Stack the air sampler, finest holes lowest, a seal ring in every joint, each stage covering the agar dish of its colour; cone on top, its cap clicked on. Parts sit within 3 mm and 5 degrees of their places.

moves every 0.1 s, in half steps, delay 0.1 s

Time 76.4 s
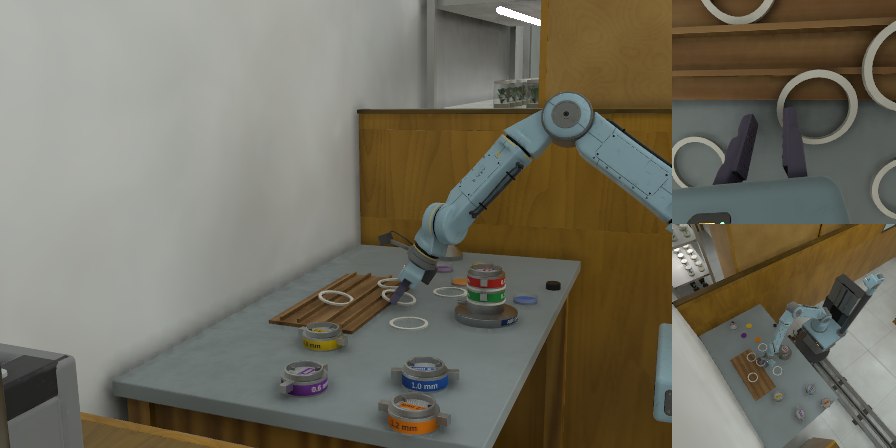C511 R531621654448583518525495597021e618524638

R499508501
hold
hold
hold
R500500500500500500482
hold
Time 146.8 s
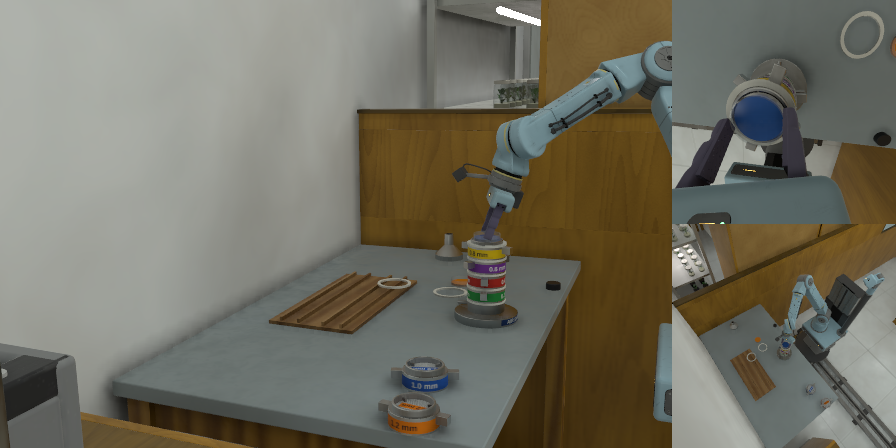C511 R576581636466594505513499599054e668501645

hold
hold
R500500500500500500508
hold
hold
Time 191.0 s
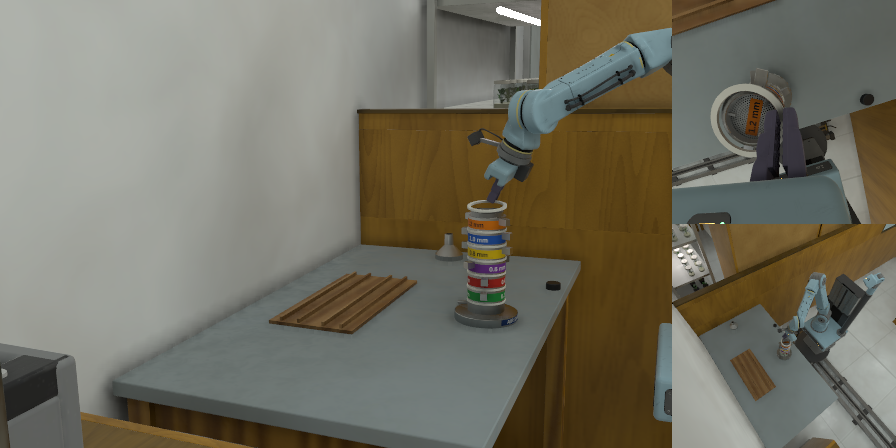C511 R580564637468589533552487585004e673490625

R500508503
hold
hold
hold
R500500500500500500510
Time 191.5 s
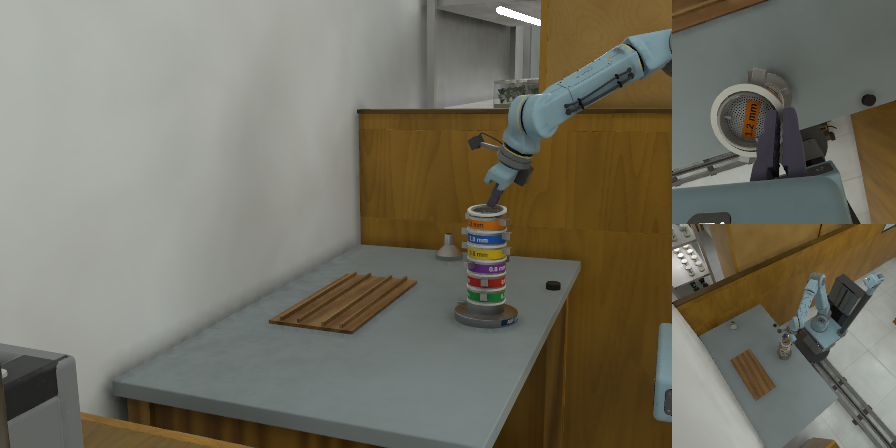C511 R580566637468589533552487585004e672491625

hold
hold
hold
R501500501
R503500503
hold
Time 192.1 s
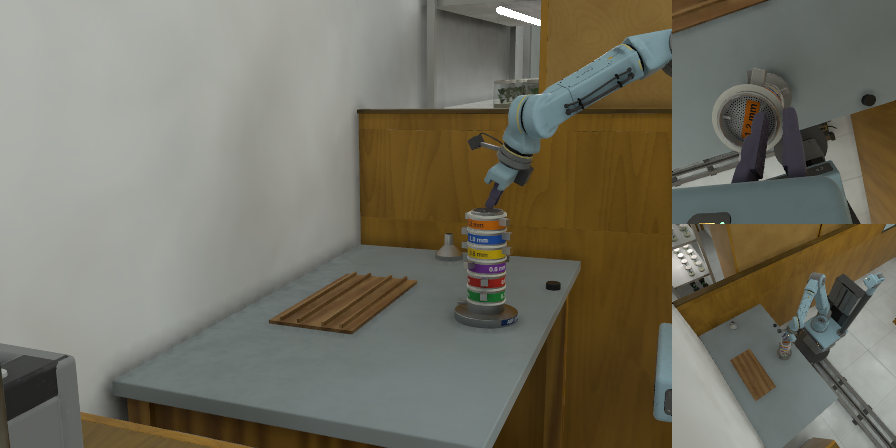C511 R580566638468589533552487585016e673491625

hold
hold
R499484501e506500503
R499472501e510500498
R501478501e508498497
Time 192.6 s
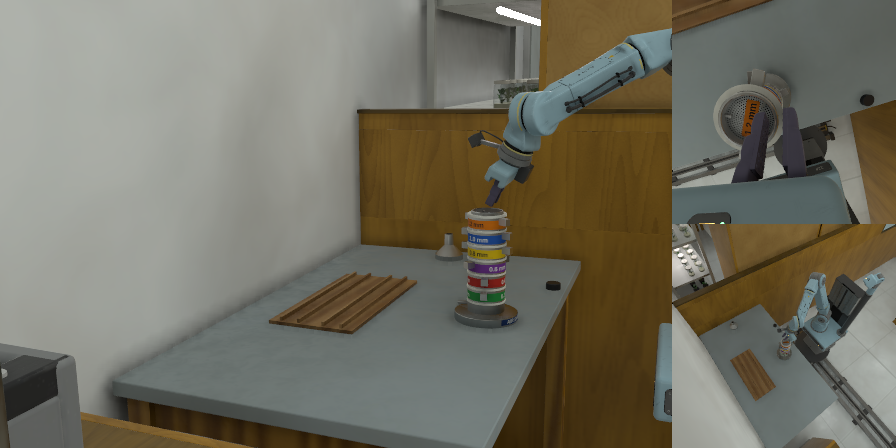C511 R580564638468589533551487585016e673490625

hold
hold
hold
R500496530500502500524
R501492562499506501500
R499500588500510503500
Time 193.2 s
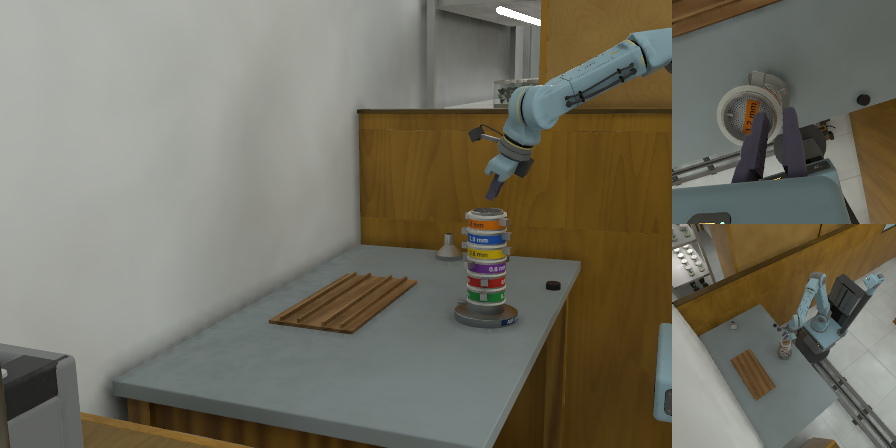C511 R581562640468589533552487584016e674491626

R497508599500510503500e500524554
R499514609499512504500e499530564
R500518608499514504500e498530560
R499522606500514506500e495532557
R497526605500514506500e493534556
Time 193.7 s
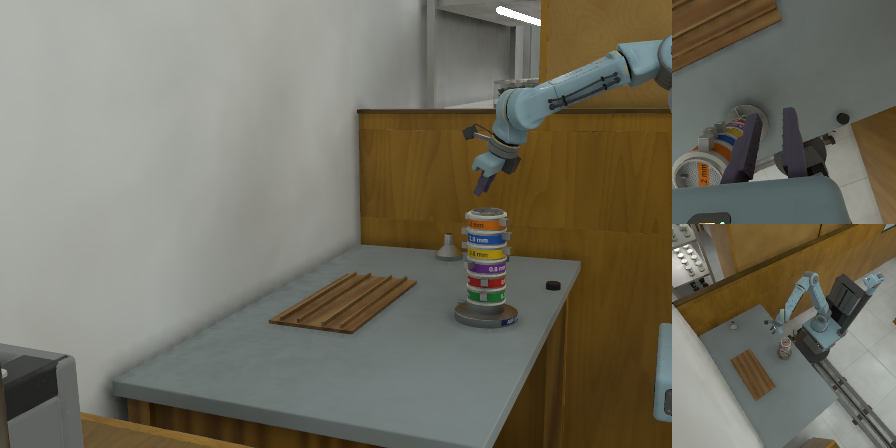C511 R581564667469588536561490578029e674497640

R500526608500514506500e492538554
R500528605502514504500e490540553
R500532605502516504500
R499534603500516506500
R499536603500516506500
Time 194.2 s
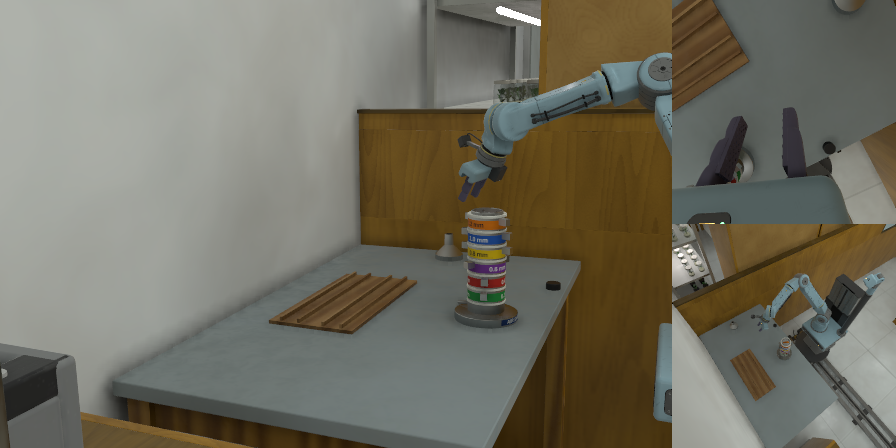C511 R580573699471587540573493568040e671510658

R500536602500516506500e484552550
R500536599502514504500e484556550
R500540602502514504500
R498542601500514506500
R498544598500514506500
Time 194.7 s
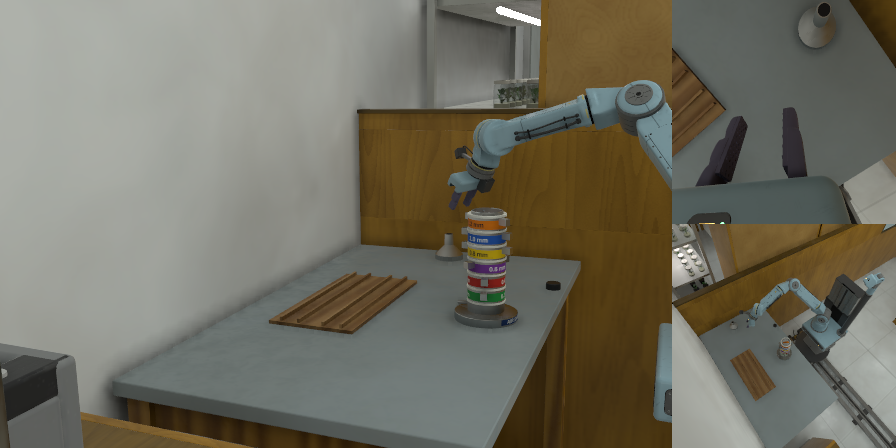C511 R581582724474586544581495558040e667522669

R500544599502514504500
R497546596502512504500
R498550595502512504500
R499548588503510503500
R500540572503508503500
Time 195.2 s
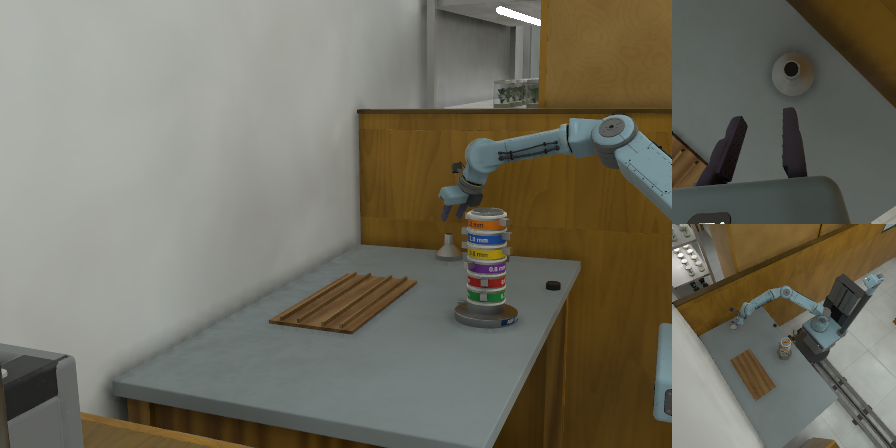C511 R580595751476585547588499547040e658542679

R499532552503506503500
R499516526
hold
hold
hold
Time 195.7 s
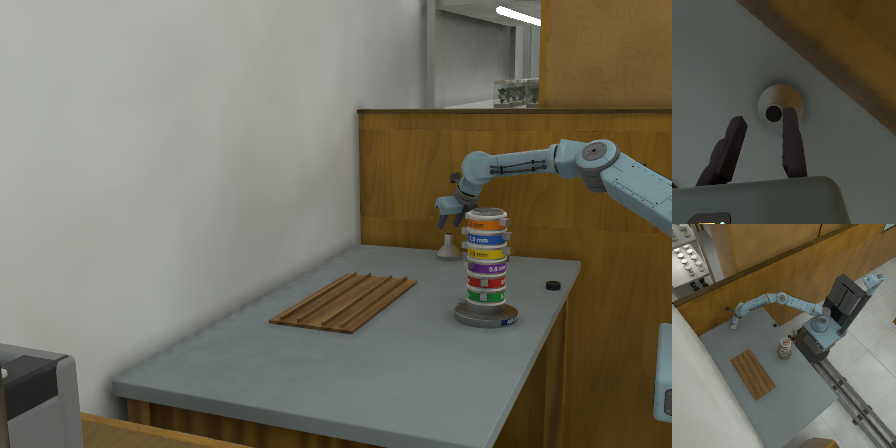C511 R581602763477584550590499543040e652554682

R497516503
R499530504
R499536501
R500532500
R500528500
